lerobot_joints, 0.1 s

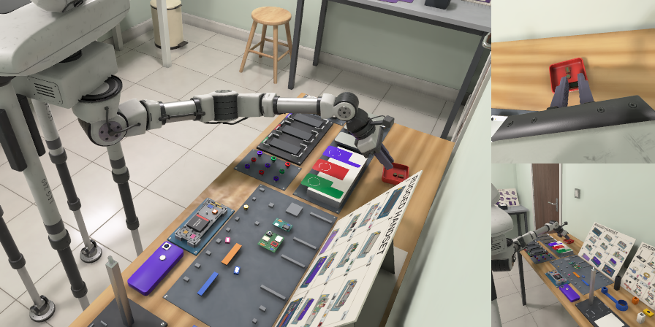R joints -56 79 68 56 110 57 2, 976 339 56, 70 2 -71, 4 -100 1, 19. Torso joints 491. Base. Camera 918 -726 870, -26 71 -65, 93 37 3
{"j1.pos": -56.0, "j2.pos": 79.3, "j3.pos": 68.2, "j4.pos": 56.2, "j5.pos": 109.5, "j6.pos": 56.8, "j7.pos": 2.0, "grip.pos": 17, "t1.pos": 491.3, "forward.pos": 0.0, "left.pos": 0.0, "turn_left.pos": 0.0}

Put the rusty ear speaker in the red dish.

{"j1.pos": -52.3, "j2.pos": 79.7, "j3.pos": 67.6, "j4.pos": 48.6, "j5.pos": 109.0, "j6.pos": 54.3, "j7.pos": 4.9, "grip.pos": 0, "t1.pos": 491.2, "forward.pos": -0.2, "left.pos": -0.2, "turn_left.pos": 0.0}
